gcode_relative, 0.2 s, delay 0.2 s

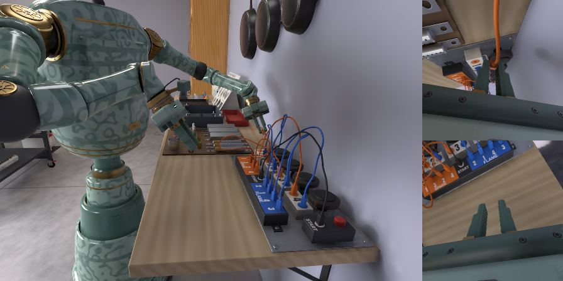R 436 -119 991, 60 13 -79, 21 -98 -1, 21. L 550 340 917, 49 -50 -71, 87 26 41, 12. Base. Camera 688 -641 1214, -34 88 -34, 93 37 3

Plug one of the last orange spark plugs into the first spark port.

T1 G91 G1 X0.0 Y0.0 Z0.0 A0.0 B0.0 C0.0 S20.2
T2 G91 G1 X-2.5 Y-10.0 Z3.3 A5.5 B-2.6 C-5.7 S0.0
